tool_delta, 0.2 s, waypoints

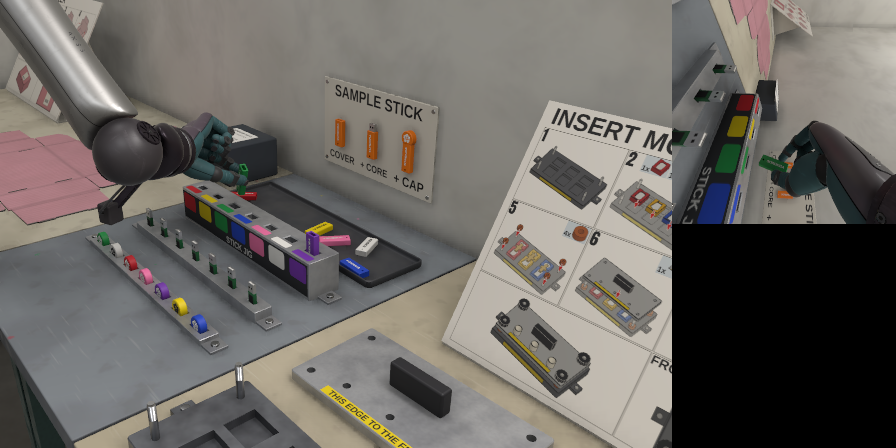R -143 339 908, 70 55 46, -38 -26 89, 6, tips 16 32 125, 15 61 126, 6 44 68, -10 41 60, -22 40 54. Base. Camera 447, 0 42 91, 100 -1 0

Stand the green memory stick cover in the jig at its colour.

R514496494490496462494t501506499i501493498m500500500r500499501l501500501 B500499500
